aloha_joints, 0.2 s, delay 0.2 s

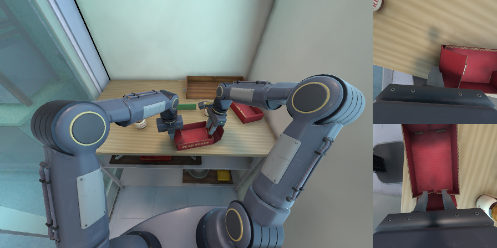R joints 11 25 8 95 -13 59 -86, 473 -240 55, 1 21 -98, 100 -2 0, 36. L joints -35 48 -3 81 -16 64 41, 473 -46 49, 0 0 -100, -1 -100 0, 0. Torso joints 395. Base. Camera 49 -19 607, 65 -15 -74, -23 -97 0
[-0.618, 0.833, -0.047, 1.405, -0.286, 1.117, 0.724, 0.00, 0.195, 0.436, 0.144, 1.666, -0.235, 1.038, -1.502, 0.33, 0.395, 0.000, 0.000, 0.000]

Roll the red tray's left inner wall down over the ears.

[-0.508, 0.710, -0.030, 1.512, -0.256, 1.067, 0.611, 0.22, 0.195, 0.445, 0.142, 1.677, -0.239, 1.025, -1.499, 0.33, 0.394, 0.000, 0.000, 0.000]
